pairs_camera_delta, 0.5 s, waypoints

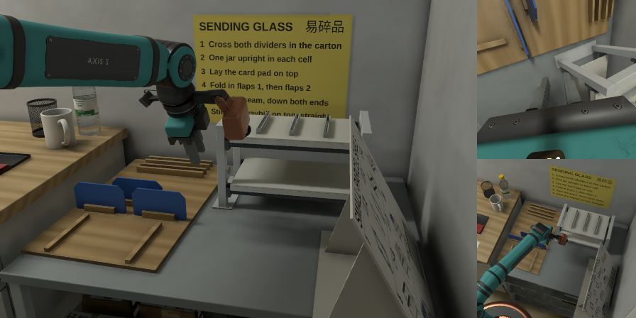R -89 -14 975, 18 71 68, 21 -70 68, 26. Base. Camera 509, -2 -93 -36

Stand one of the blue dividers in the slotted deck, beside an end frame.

position x=-87 y=+42 z=+17 rotation rx=-22.0 ry=+0.3 rz=+4.3 | base forward=+0 left=+0 turn_left=+0.0
